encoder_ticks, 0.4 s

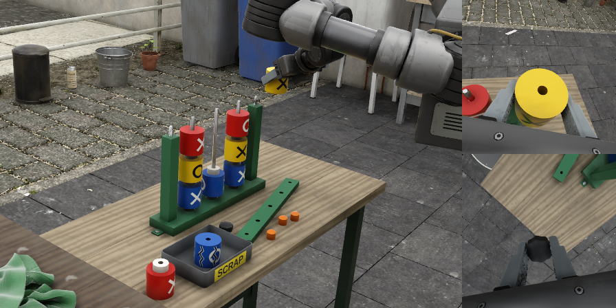R joints 133 31 -125 123 -61 25 -134, 444 -234 328, 0 0 -100, 75 66 0, 29. L joints 101 7 -95 124 -71 -48 -12, 515 -59 316, 68 -46 -57, -57 -82 0, 57. Torso joints 730. Base. Camera 56 1536 783, 31 -87 -38, -93 -36 6
3566,2397,623,3452,1351,2331,523,29,3197,2127,962,3453,1241,1506,1916,57,730,0,0,2048

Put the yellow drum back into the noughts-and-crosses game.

3568,2398,624,3453,1350,2332,523,18,3218,2276,953,3465,1256,1534,1882,45,729,0,0,2048
